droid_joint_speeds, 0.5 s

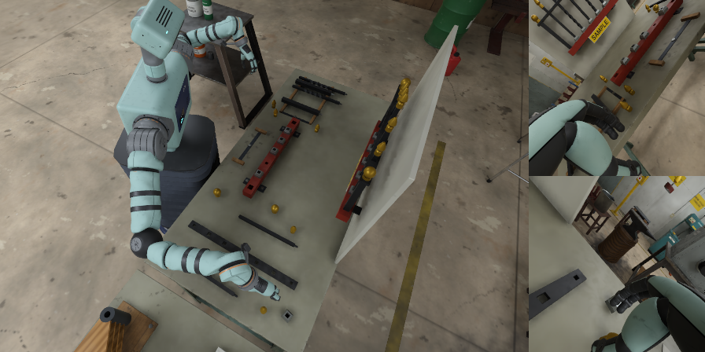R joints 8 64 18 87 79 -84 37, 452 -602 87, -1 1 -100, 93 -36 -1, 46, tips 12 10 105, 20 69 106, 6 69 105. L joints -22 60 44 127 121 -97 8, 298 423 141, 0 0 -100, -82 57 0, 39, tips 13 -14 105, 20 -65 106, 6 -65 105. Torso joints 262. Base. Camera 429 -776 1015, -1 55 -84, 100 7 4

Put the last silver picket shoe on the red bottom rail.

[0.81, -0.18, -0.45, -1.02, -0.61, 0.28, 0.08, 0.44, 0.000, 0.000, 0.000, 0.000, 0.000, 0.000, 0.000, 0.000, 0.000, 0.00, -0.01, 0.00, 0.00, 0.00, 0.00, 0.00, 0.52, 0.000, 0.000, 0.000, 0.000, 0.000, 0.000, 0.000, 0.000, 0.000, 0.002, 0.000, 0.000, 0.000]
